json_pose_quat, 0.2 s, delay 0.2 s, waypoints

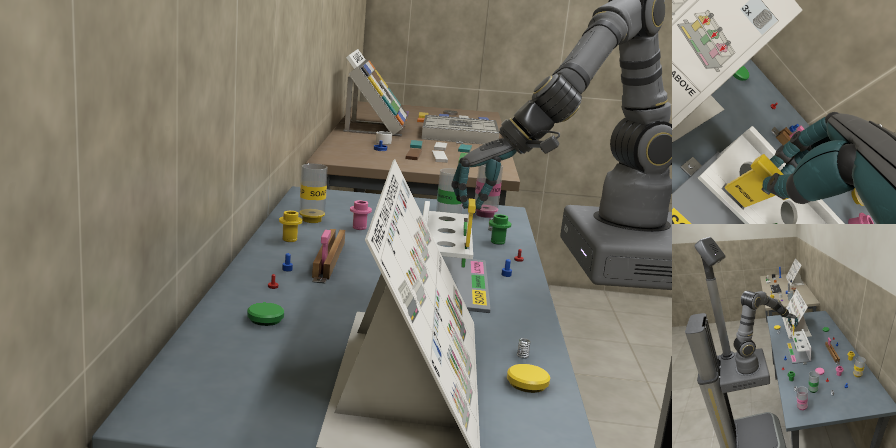R 419 272 180, 6 1 -100, 100 -5 6, 7, tips 13 32 105, 18 52 106, 3 51 106. Base. Camera 610 1642 539, 3 -96 -29, -100 -5 6
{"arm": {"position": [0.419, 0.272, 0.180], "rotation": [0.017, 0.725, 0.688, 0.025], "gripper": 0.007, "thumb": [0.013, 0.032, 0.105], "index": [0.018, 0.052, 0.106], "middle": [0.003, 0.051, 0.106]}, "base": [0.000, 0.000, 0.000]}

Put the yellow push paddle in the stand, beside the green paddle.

{"arm": {"position": [0.420, 0.272, 0.172], "gripper": 0.000, "thumb": [0.013, 0.048, 0.099], "index": [0.017, 0.044, 0.104], "middle": [0.003, 0.044, 0.103]}, "base": [0.001, -0.001, 0.000]}
